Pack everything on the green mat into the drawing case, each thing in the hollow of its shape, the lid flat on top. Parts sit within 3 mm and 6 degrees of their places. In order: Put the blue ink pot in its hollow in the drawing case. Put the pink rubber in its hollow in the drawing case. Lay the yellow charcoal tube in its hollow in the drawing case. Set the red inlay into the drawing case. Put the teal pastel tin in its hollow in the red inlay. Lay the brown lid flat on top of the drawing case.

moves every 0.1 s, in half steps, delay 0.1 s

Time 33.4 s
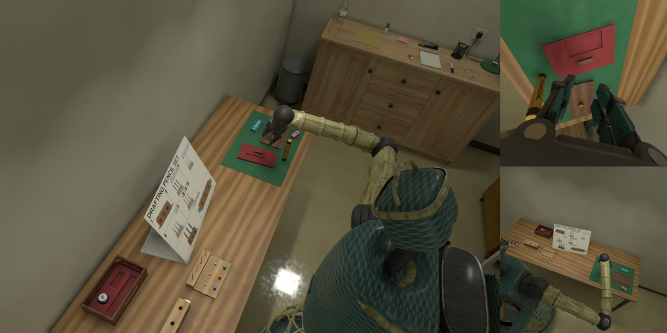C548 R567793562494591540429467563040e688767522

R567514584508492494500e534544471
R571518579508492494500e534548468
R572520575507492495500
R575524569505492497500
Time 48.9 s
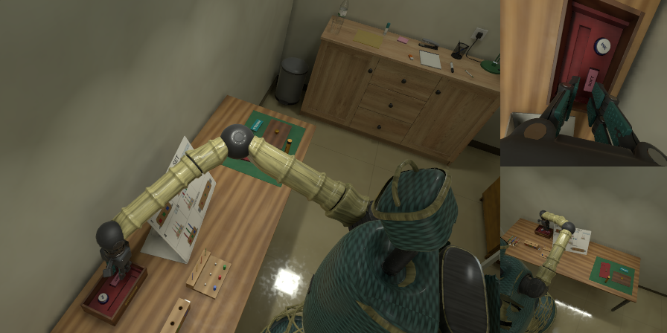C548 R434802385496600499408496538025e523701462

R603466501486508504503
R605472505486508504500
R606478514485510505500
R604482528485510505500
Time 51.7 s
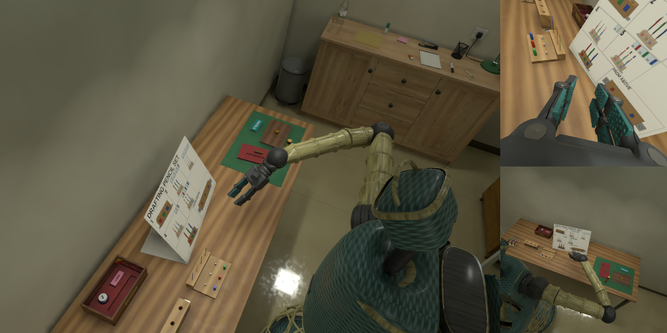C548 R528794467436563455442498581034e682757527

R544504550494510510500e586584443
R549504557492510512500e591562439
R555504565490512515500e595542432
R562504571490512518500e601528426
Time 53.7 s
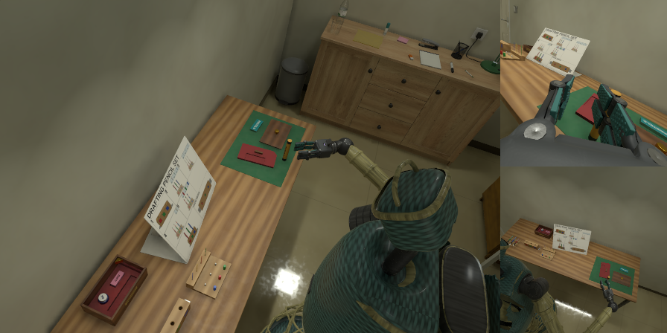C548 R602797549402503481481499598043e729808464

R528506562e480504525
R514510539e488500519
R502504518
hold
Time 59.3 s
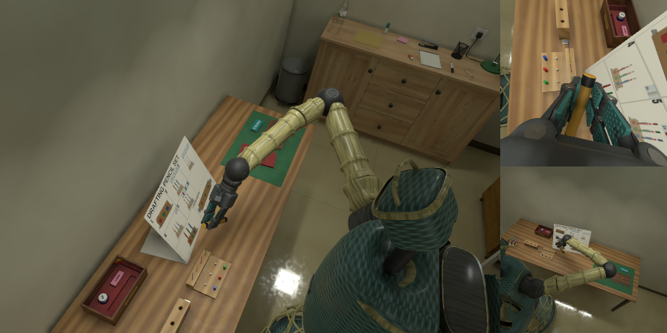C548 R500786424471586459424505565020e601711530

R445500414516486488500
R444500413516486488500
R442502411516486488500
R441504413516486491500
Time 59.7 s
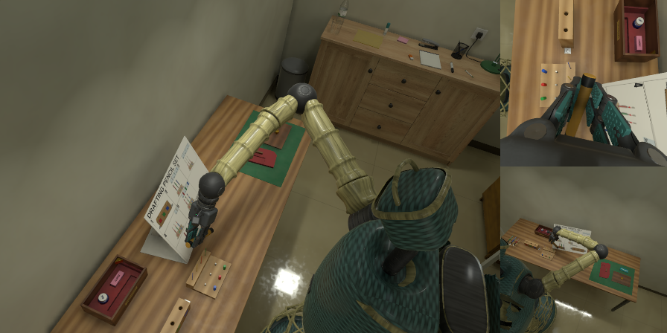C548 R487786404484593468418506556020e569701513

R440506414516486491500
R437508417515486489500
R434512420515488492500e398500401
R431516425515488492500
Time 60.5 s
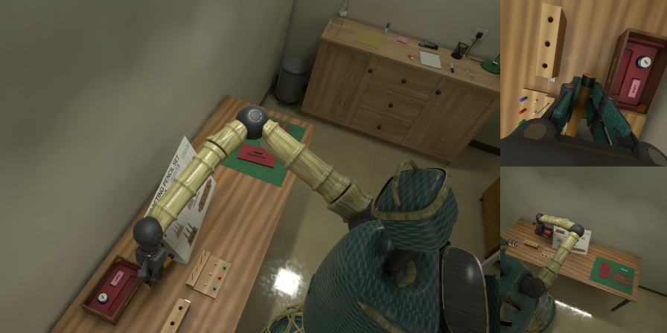C548 R455793372503599489409507541020e526701468

R409532464511490497500
R408536474510492498500
R408540483508496500500
R426536490507498501500
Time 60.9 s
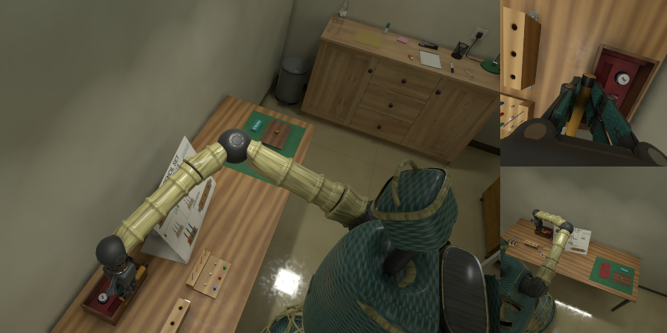C548 R435801365507600497407508536020e514711448

R450532496503498503500
R473524500
R490514505
R497508503
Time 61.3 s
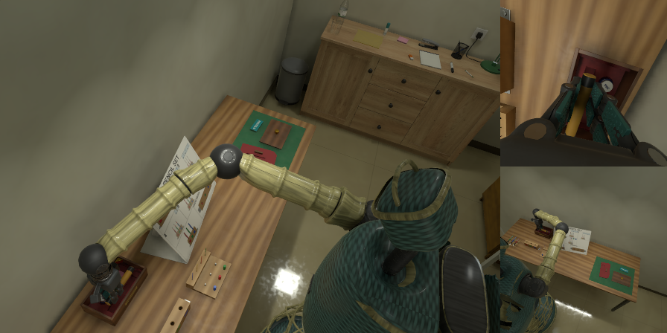C548 R428806364506600498407507536020e512716442

hold
hold
R501500501
hold
hold
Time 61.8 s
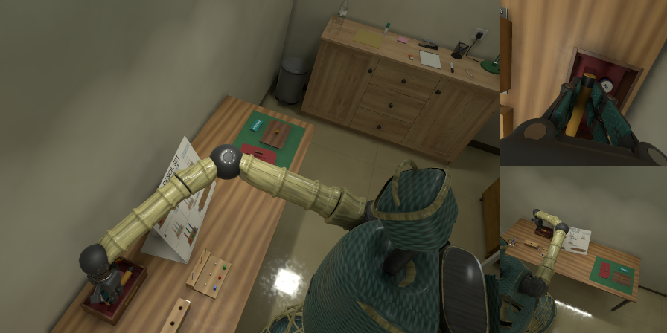C548 R428807365506600498407506536020e511716442

R500504500
R499520499497500500500
R498540496496500502500
R498550496495500503500
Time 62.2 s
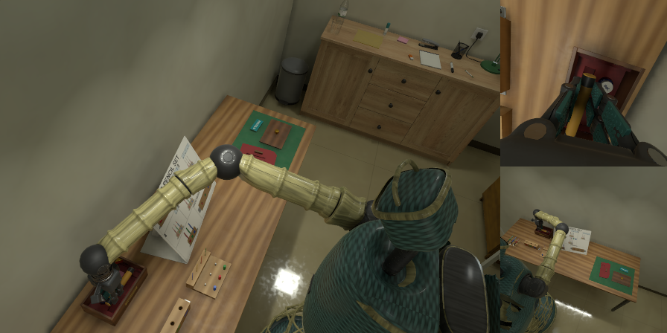C548 R427810364506600497407507536020e511719442

R498548496
R500540500497500503500
R501528501
R503516505
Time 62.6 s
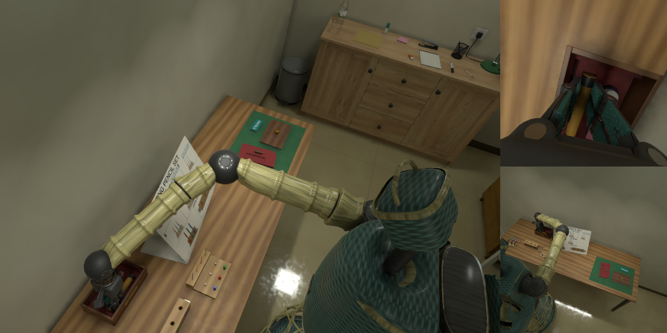C548 R427820364504600494407506535020e511724443

R503504505
R500502503504500498500
R500504500508500497500
R500504497508500497500
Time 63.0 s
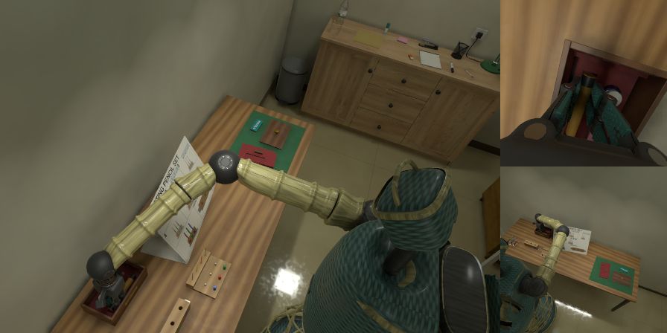C548 R427821365505600496407506535020e510725442

R500502497
R501502499503500500500
hold
hold
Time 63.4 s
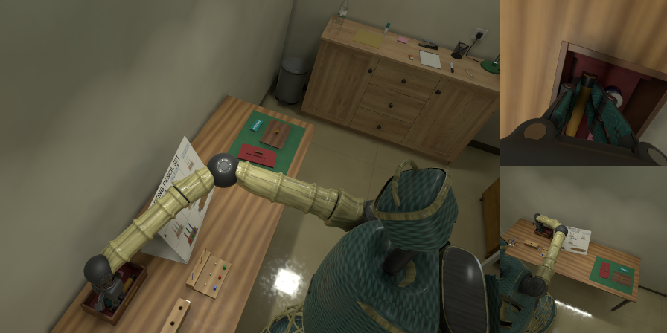C548 R427822364505600499407505536020e510725440

hold
R500500500499500499510
R500500500499500499505
hold
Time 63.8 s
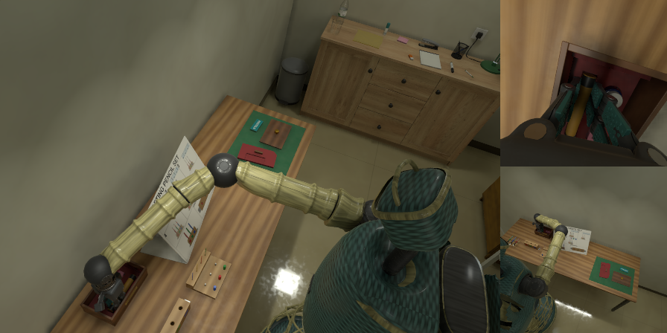C548 R427822364506600498407506536030e510725440

hold
hold
hold
hold
R501476499
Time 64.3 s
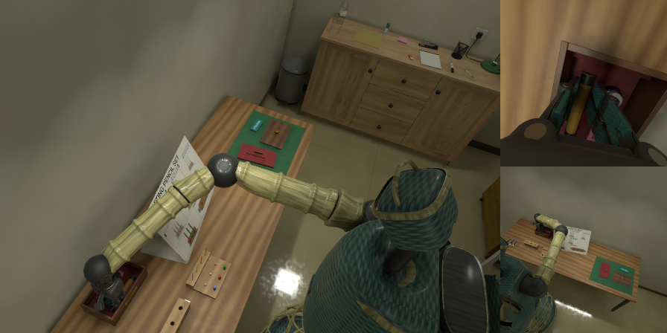C548 R427822364506600498407506536026e510725440

R503448500
R512422505
R526414510501502501500
R554428521500506503500
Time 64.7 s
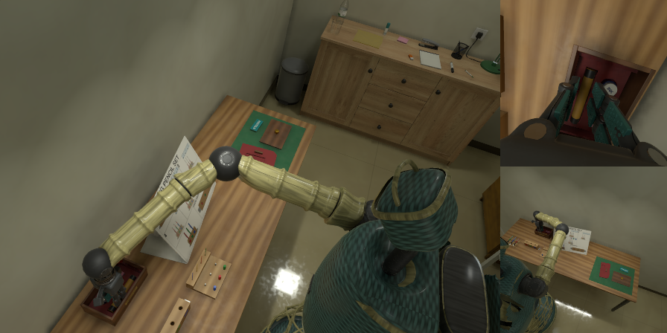C548 R430807365505600499407505536026e512715444

R578452532498510506500
R593468540496512510500
R595474544498514514500
R593478546497516519500
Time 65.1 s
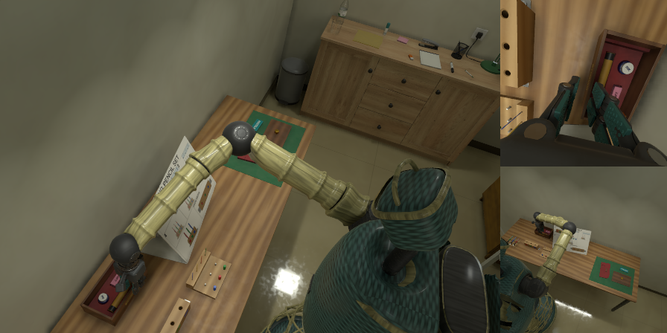C548 R449799374496600497410498544026e523701463

R591482549495518520500
R590484556494518522500
R584484562496518523500
R579486568497518521500
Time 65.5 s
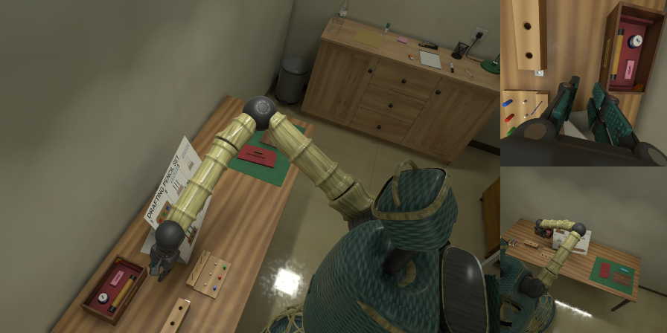C548 R469795386478597496419484557026e540689481

R572488572497520521500
R566490580497520519500
R563494586498520514500
R558498589500522508500
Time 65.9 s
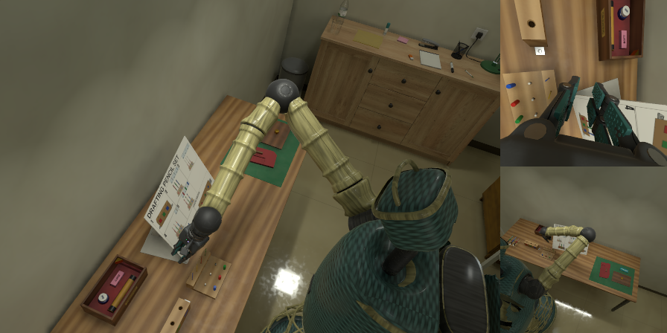C548 R484793403463593498432474568026e558683497

R552500592502522504500
R548502594501522501500
R545504597501522499503
R544506598500522497503e585520557
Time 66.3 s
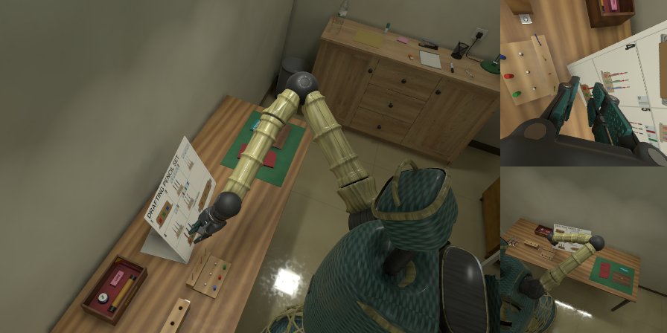C548 R495793424461592504445473579028e577685511

R544508598500524497500e590524556
R543510600500524497500e589526550
R541512598501524499500e588528546
R540512600501524499500e590530540
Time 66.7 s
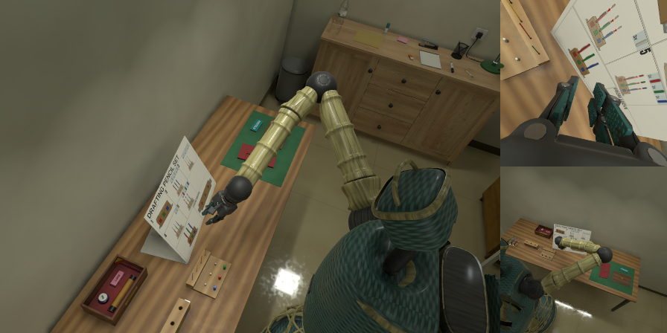C548 R505795446462592510460474588029e597691523

R541512598503522497500e591538539
R543512600503522497500e593540534
R540512600501524499500
R540512600501524499500
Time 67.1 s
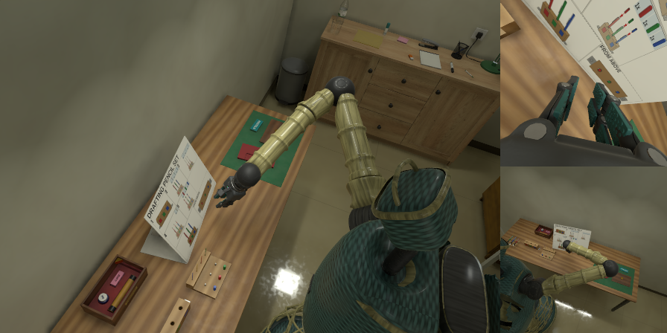C548 R514798467465592516475474593029e619700531

R543512600503524500500
R543514600501522499500
R543514600503522497500
R543512600503522497500
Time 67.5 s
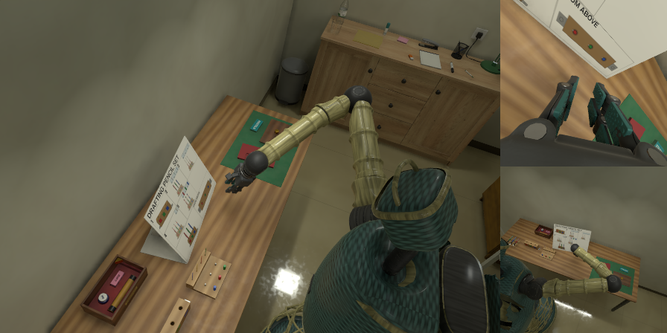C548 R524801489469592522491474596029e641712535

R543512600503522497500
R543512600504522498500
R544514598504520498500
R545512599504520498500
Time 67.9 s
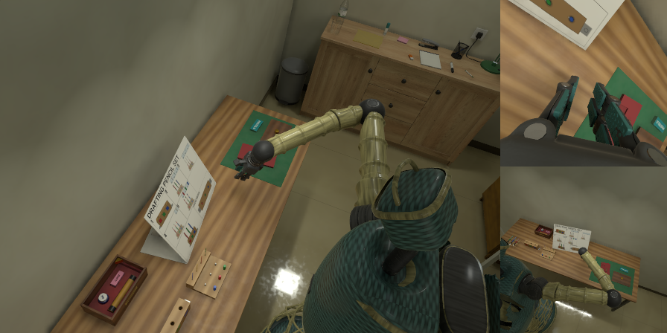C548 R534804510473592527506473596029e660728534

R547510601507520498500
R546510602508518500500
R544508601507516501500
R545506599506516500500
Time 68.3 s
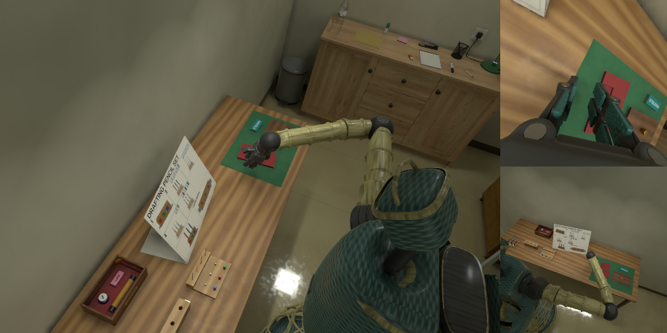C548 R543806532477591534519470594029e676746530

R545504599506514500500e547556477
R544504598506512500500e540544479
R541506593506508500500
R531510570
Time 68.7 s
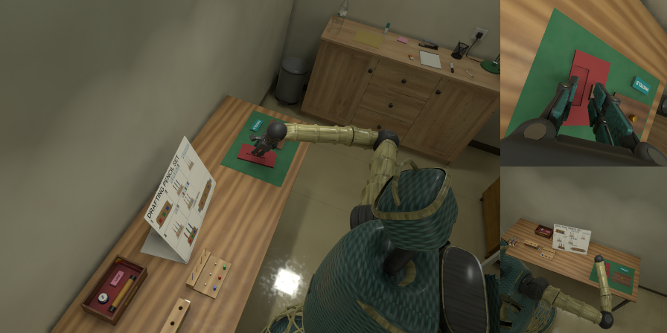C548 R553808553479590538527468591029e685758525

R520512544503502500500
R508508521
R502502507
hold
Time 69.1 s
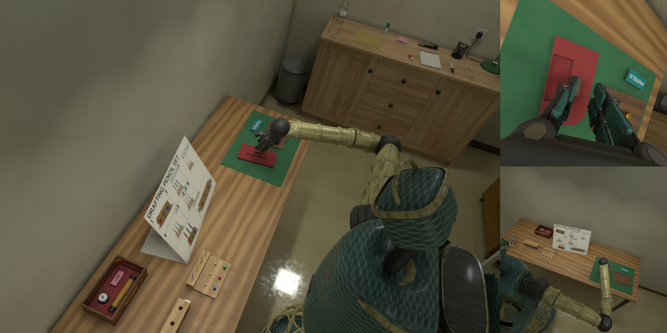C548 R556810559479590539528467590029e687760524

hold
hold
hold
hold
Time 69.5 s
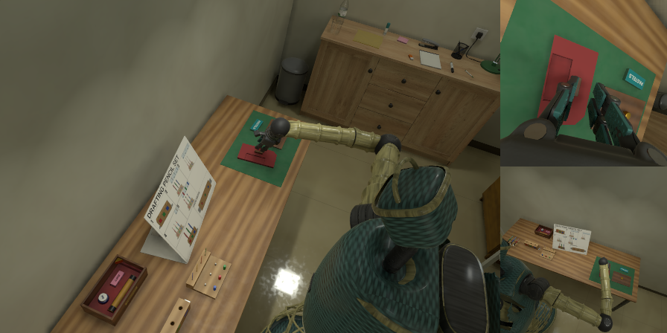C548 R556810559479590539528467590029e687760524

hold
hold
hold
R499508501493500496500
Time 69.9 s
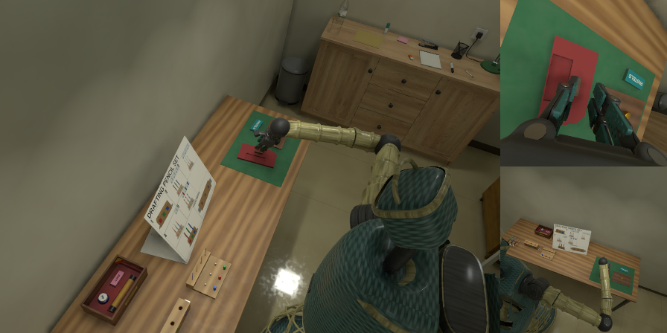C548 R555809559479590539528467590029e687760524

R499514504484500491500
R496520507477500487500
R498522509474500485500
R496522507472500486500
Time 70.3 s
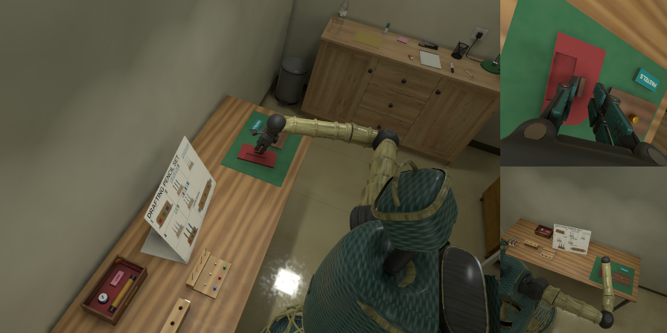C548 R555814560488596524525479595029e681752528

R496520504472500486500
R495522503474498485500
R495524503475498486500
R497524500482500490500
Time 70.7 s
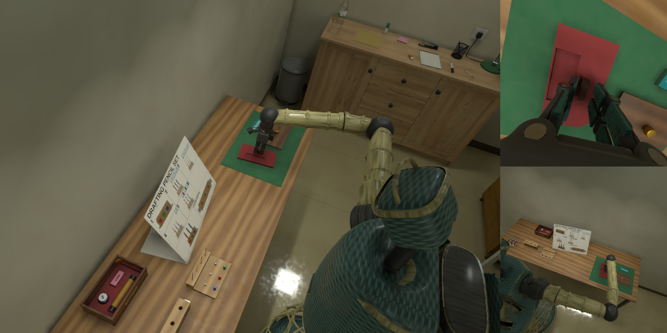C548 R554820562499600504523496597029e670739532

R498522496491500495500
R498512496
hold
hold
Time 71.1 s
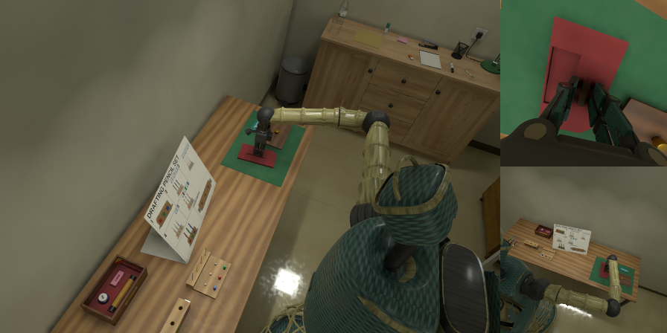C548 R554823563501600500523500597029e667736533

R500498494500500500471
hold
R500500497
hold
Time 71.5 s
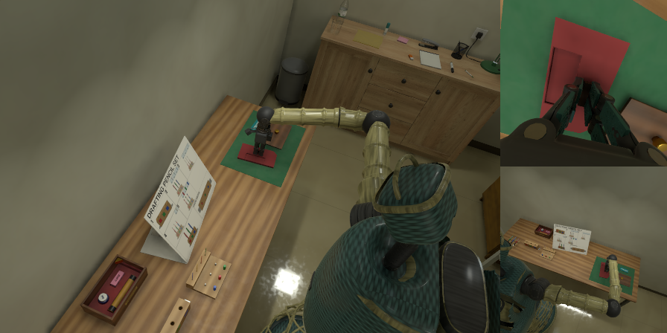C548 R554823562501600500523500597011e667736533

hold
hold
hold
hold
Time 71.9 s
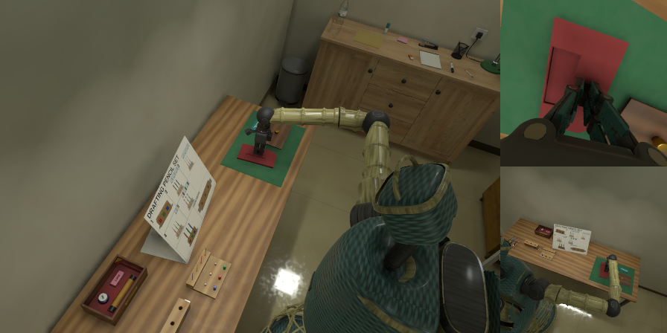C548 R554823562501600500523500597011e667736533

R500502497
hold
R501502496
hold
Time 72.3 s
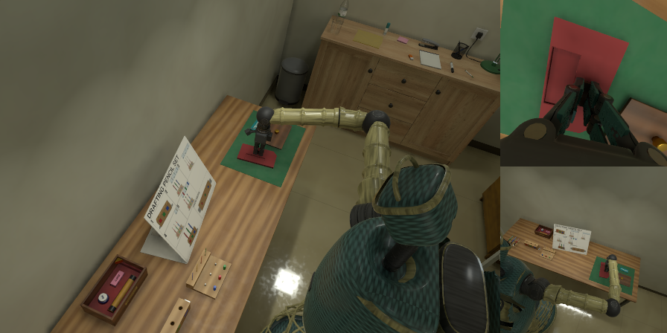C548 R554823562501600500523500597011e667736533

hold
R495480488
R488460471
R475456443501494501500
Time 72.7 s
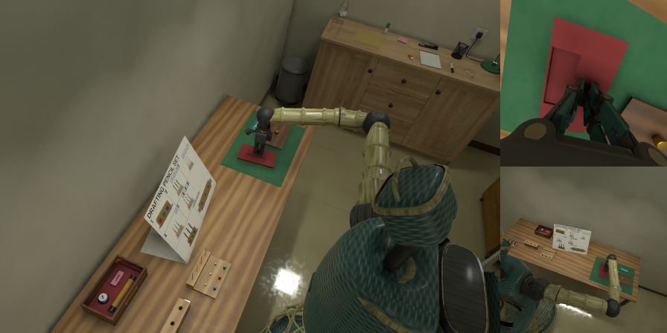C548 R553819559501600500523500597011e668737533

R464464417504488501500
R458472403506488502500
R457476398506486505500
R457478398509484508500
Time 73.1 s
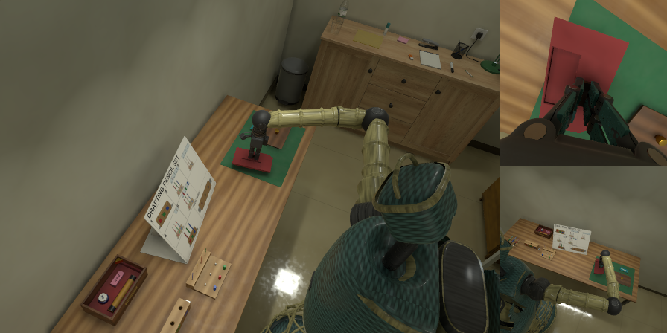C548 R545812540498600504514496599011e663731534

R457478398512484511500
R456478399515482513500
R458478403515482516500
R459476405514482518500
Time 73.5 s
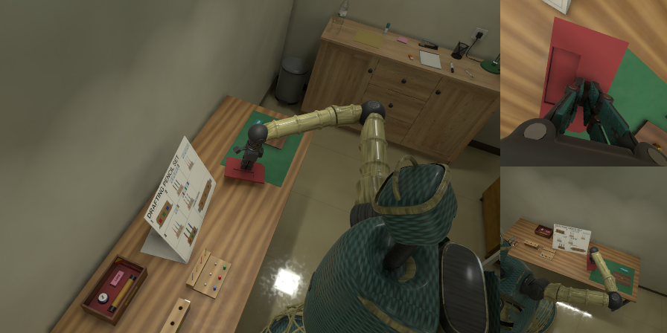C548 R535807518488598515502485599011e656724535

R459478407514480518500
R459478410512480516500
R460478413509478516500
R458476409506478511500
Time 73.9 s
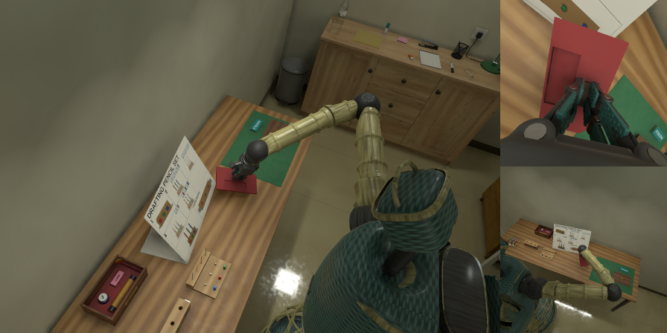C548 R526802497473594522489474596011e645714535

R456472402503478508500
R453472399502476504500
R455472401501476501500
R455474403500478500500e411450480
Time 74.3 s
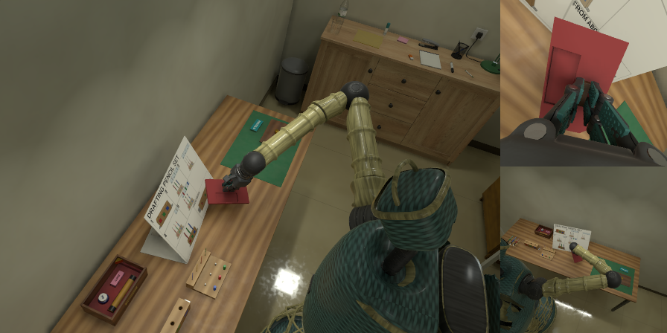C548 R516796475467592520474471592011e625700531

R456476405497476500500e414454474
R455476403497476500500e413454468
R455476401499476501500e412458464
R455476401499476501500e413460460
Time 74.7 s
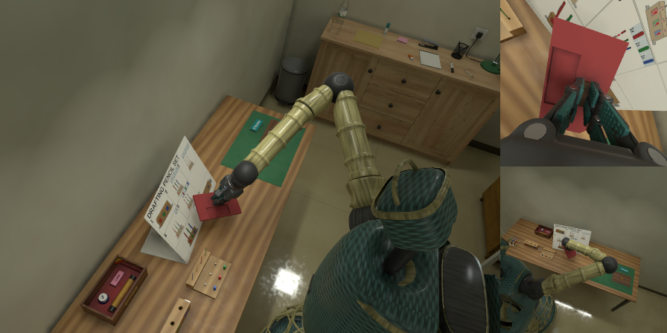C548 R506791454464592513458471586011e605689524

R456478402499476501500e414462455
R459482402499476501500e417466452
R459482399499476501500e418472451
R460482397500478500500e416480450
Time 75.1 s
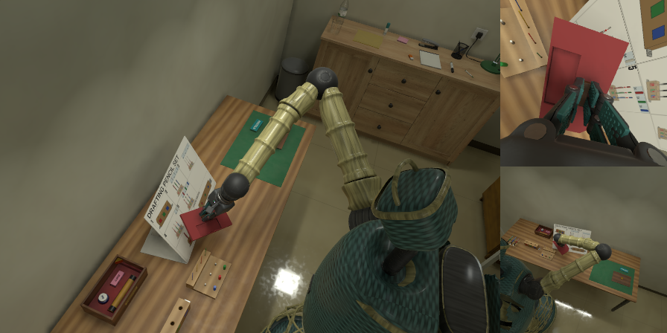C548 R497787432462592507444471577011e586681514

R462484399500478500500e419478444
R463488397500478494500e419478438
R463490397499478489500
R460492397499478483500
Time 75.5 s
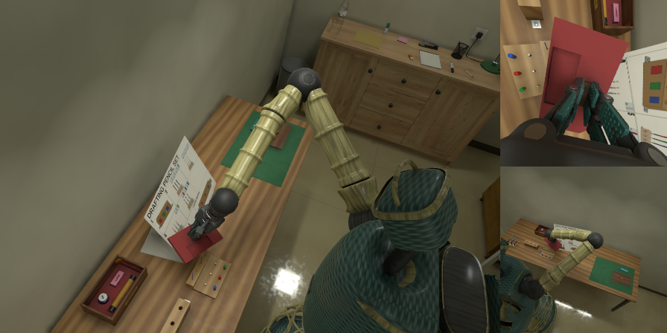C548 R489785410466594501431474567011e567677500

R456494399499480480500
R452500404500480479500
R445506408502480477500e409526424
R436512416503482479500e409538424
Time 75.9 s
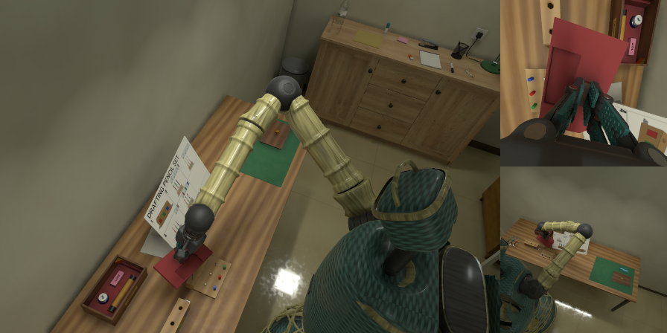C548 R479785388483598498418486555011e547678482

R426518426503482481500
R419524441502484483500
R412528454502486486500
R406534467502486491500
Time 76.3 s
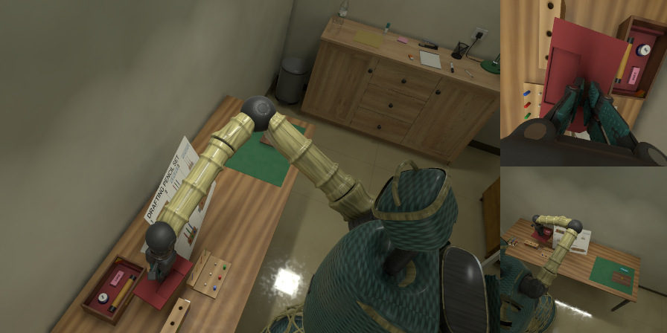C548 R461790375498600499410498544011e529689466

R404538476502486494500
R404540487501490499500
R409542494501494501500
R433538500501496501500
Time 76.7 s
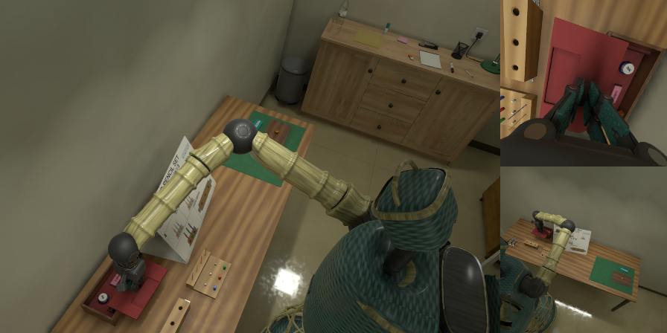C548 R440799371502600500407502536011e518702453

R458530502
R480518504
R495510503
hold
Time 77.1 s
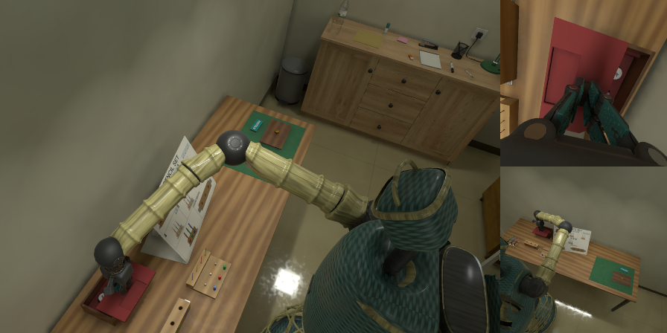C548 R434804371501600500407501536011e516707450

R500502500
hold
hold
hold
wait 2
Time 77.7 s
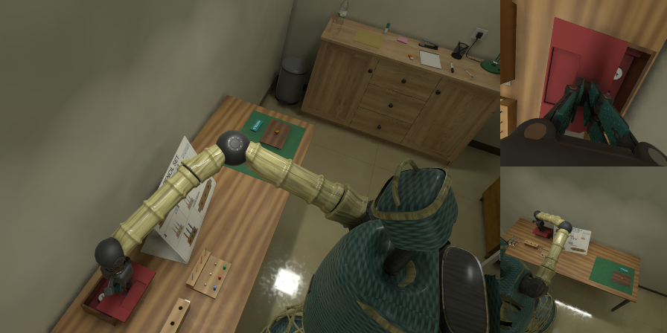C548 R434804371501600500407501536011e516707450

R500498503
hold
hold
hold
R478498510500500497500
